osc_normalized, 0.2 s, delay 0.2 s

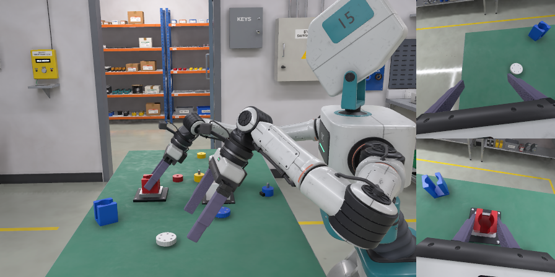R 705 -84 49, 60 10 -79, 16 -99 0, 56. L 472 353 130, 52 13 -84, 25 -97 0, 128. Base. Camera 310 1148 521, 15 -96 -24, -99 -15 -2

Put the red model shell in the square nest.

[0.000, 0.000, 0.000, 0.000, 0.000, 0.000, -0.25, 0.000, 0.000, 0.000, 0.000, 0.000, 0.000, -1.00, 0.000, 0.000, 0.000]
